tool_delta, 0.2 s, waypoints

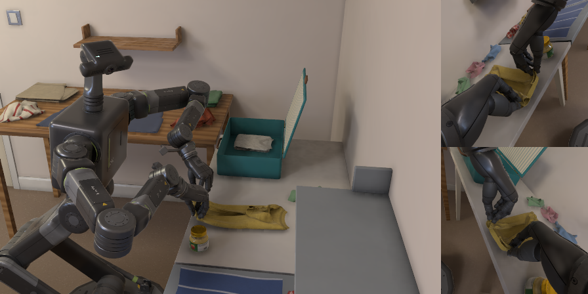R -87 894 1341, 2 99 14, 86 -9 50, 0, tips 16 39 126, 22 54 127, 9 55 127, -13 47 122, -28 49 109. L -82 895 1443, -2 99 -14, -77 7 63, 0, tips 14 -40 125, 22 -52 126, 6 -51 125, -12 -47 122, -28 -48 109. Base. Camera 951, 0 44 90, 100 0 0

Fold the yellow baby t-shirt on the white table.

R481535452500500500499t504547474i497473486m496484492r500500500l500500500 L481465451500500500500t507458476i496526487m500509495r500499500l500499500 B501500500
